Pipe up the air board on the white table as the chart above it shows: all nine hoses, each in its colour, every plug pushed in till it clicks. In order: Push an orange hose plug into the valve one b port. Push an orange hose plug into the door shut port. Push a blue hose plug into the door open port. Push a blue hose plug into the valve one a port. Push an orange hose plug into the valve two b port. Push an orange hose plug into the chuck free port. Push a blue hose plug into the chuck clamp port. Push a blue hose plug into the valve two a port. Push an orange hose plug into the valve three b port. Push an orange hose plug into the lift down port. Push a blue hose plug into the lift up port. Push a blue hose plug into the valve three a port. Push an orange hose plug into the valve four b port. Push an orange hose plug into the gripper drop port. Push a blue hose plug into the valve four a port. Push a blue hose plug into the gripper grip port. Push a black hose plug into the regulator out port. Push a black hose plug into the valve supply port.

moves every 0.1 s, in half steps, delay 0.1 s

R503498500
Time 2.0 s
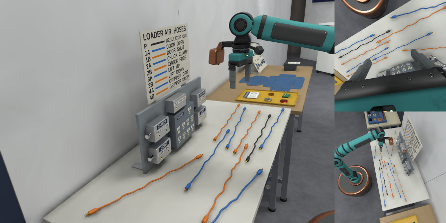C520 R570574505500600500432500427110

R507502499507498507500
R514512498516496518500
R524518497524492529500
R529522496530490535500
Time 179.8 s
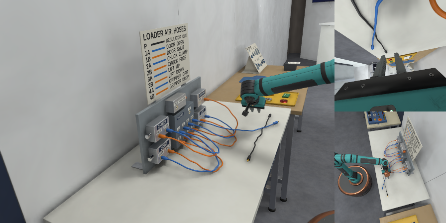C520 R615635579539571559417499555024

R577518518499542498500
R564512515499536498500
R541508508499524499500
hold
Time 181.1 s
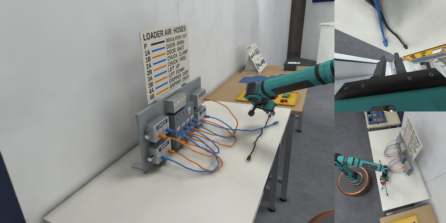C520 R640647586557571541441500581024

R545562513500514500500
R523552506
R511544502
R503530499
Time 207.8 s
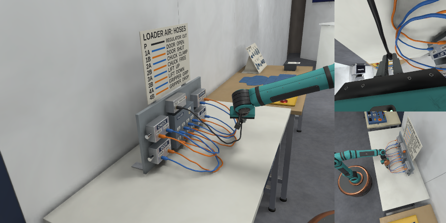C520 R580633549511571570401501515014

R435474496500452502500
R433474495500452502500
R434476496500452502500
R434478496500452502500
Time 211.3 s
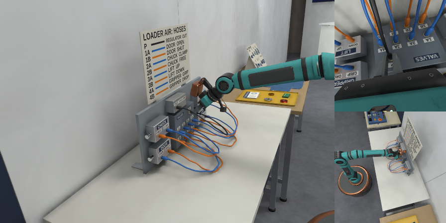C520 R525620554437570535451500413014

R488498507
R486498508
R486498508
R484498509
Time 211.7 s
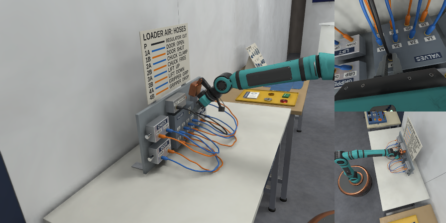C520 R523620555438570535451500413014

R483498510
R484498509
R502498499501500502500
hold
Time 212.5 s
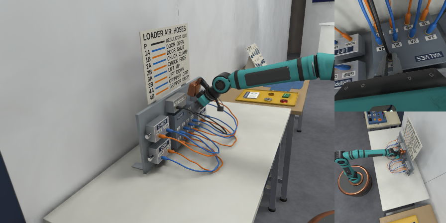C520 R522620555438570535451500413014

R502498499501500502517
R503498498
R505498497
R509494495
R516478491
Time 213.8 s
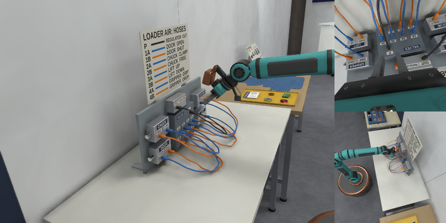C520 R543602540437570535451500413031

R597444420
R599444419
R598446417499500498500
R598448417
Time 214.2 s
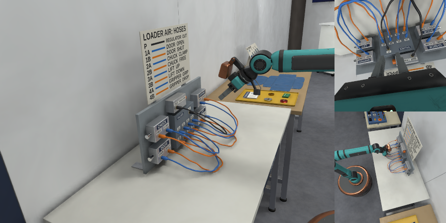C520 R560592526438570535451500413031

R596450418
R590456424
R579460432499500498500
R562470447
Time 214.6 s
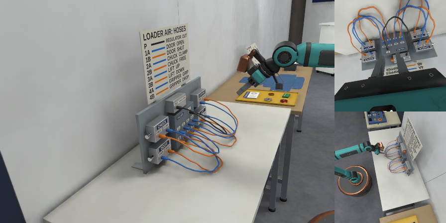C520 R576584513438570535451500413031

R544478461
R527486478
hold
hold
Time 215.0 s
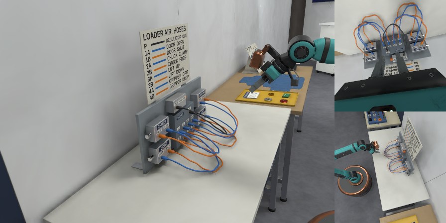C520 R583581507438571535451500413031

R502498499
hold
hold
hold
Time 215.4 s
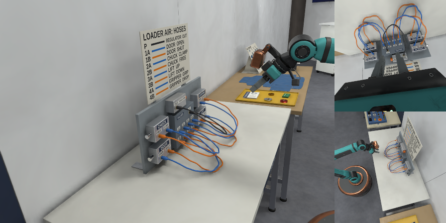C520 R583581507439571535451500413031

hold
hold
hold
hold
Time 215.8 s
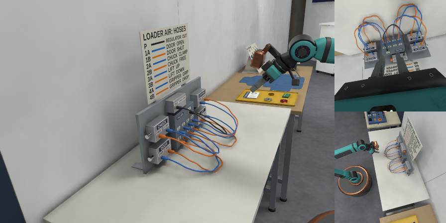C520 R583581507439571535451500413031

done
